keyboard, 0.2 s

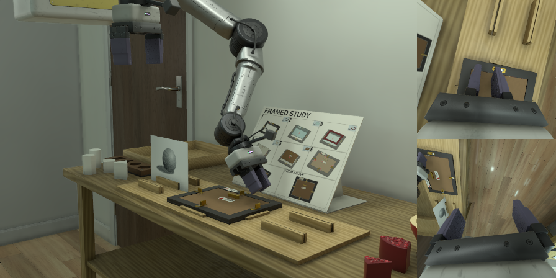R -142 -10 962, 3 100 1, -49 2 -87, 94. L 132 315 1170, 43 79 -44, -72 0 -70, 23. Base. Camera 1140, 0 16 99, 100 0 0

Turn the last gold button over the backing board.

L> a1 r1 s17 k1 e18 l1
